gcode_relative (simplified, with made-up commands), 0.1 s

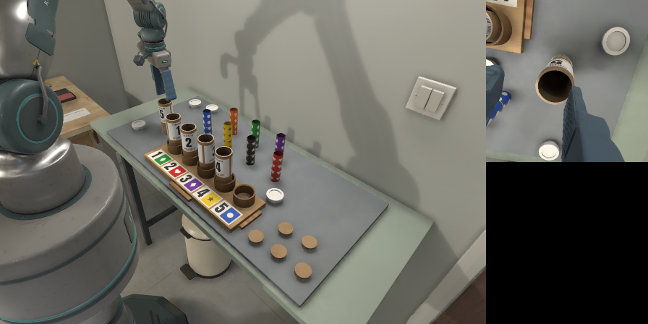R 372 432 174, 0 -1 -100, -22 98 -1, 64. Base. Camera 191 -571 667, 35 69 -63, 90 -43 3

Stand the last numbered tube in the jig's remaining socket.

G91 G1 X-0.5 Y1.3 Z-0.4
